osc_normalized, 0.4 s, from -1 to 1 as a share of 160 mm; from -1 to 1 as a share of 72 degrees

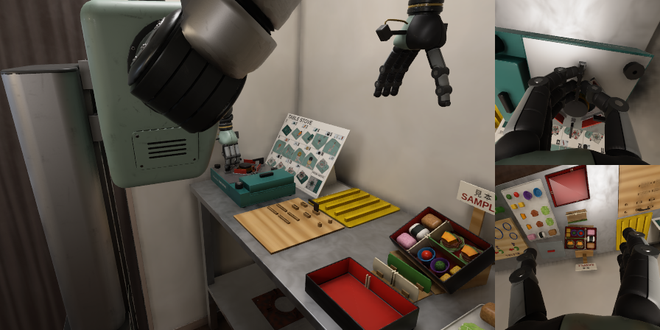R 550 -102 1334, 0 0 -100, 0 100 0, 126, tips 0 -75 145, 23 74 147, 0 74 147, -23 74 147. L 367 636 963, 5 -12 -99, -16 98 -13, 2, tips 0 12 145, 23 -7 146, 0 -8 147, -23 -9 147. Base. Camera 8 -621 1432, 31 89 -34, 94 -34 -3

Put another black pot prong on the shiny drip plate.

[0.000, 0.000, 0.000, 0.000, 0.000, 0.000, -1.00, 0.000, 0.000, 0.000, 0.000, 0.000, 0.000, 0.000, 0.000, 0.000, 0.000, 0.000, 0.000, 0.001, 0.001, 0.006, 0.000, 0.000, 0.000, 0.91, 0.000, 0.014, 0.003, 0.000, -0.028, 0.003, 0.000, -0.022, -0.003, 0.000, -0.022, -0.003, 0.000, 0.000, 0.000]
